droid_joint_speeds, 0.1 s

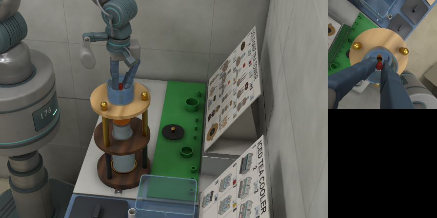R joints 6 15 110 -2 57 -132, 492 -56 363, -5 -3 -100, -79 -61 6, 15. Torso joints 238. Base. Camera 1070 -1076 1213, -30 72 -63, 92 40 2

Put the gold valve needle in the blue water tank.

[-0.01, 0.02, 0.01, 0.00, -0.03, 0.01, 0.88, 0.000, 0.000, 0.000, 0.00]
